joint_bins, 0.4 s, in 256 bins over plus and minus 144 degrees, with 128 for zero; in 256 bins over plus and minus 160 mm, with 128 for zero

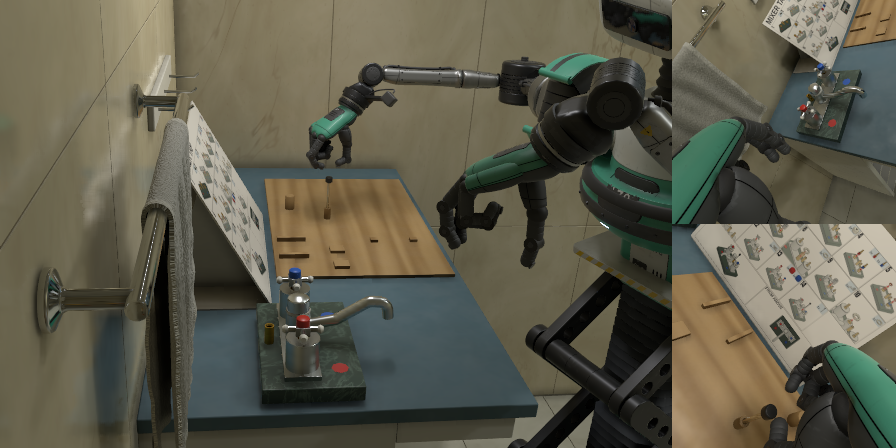R joints 109 119 -99 97 104 -58 -33, 336 -617 125, 0 0 -100, 100 8 0, 16, tips 17 25 107, 17 68 108, 7 44 74, -10 40 66, -21 39 60. L joints 85 45 -41 93 92 -93 -16, 531 175 320, 0 0 -100, -49 87 0, 69, tips 15 -4 125, 24 -89 126, 6 -89 126, -10 -40 66, -21 -39 60. Torso joints 211. Base. Camera 1053 780 669, -43 -81 -39, -89 45 5

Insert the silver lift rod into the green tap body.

128 128 125 128 128 131 127 41 128 128 128 128 128 128 128 128 128 128 128 128 128 128 128 128 128 128 128 128 128 128 184 128 128 128 128 128 128 128 128 128 128 128 128 128 128 128 128 128 128 128
